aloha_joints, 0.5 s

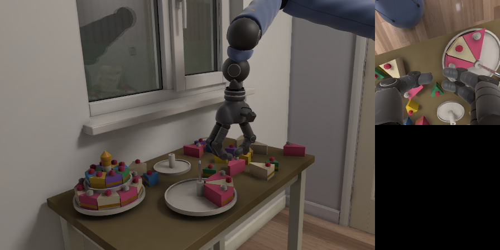R joints 115 28 -117 118 -68 10 136, 676 -92 109, 5 -1 -100, 76 65 4, 18, tips 0 -21 158, 15 20 160, -15 20 160. Torso joints 592. Base. Camera 595 790 441, 23 -94 -25, -97 -23 -4
[2.011, 0.495, -2.042, 2.052, -1.178, 0.171, 2.372, 0.12, 0.000, -0.021, 0.158, 0.015, 0.020, 0.160, -0.015, 0.020, 0.160, 0.592, 0.000, 0.000, 0.000]

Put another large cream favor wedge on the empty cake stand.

[2.051, 0.711, -2.118, 2.101, -1.203, 0.155, 2.349, 0.12, 0.000, -0.021, 0.158, 0.015, 0.020, 0.160, -0.015, 0.020, 0.160, 0.592, 0.000, 0.000, 0.000]
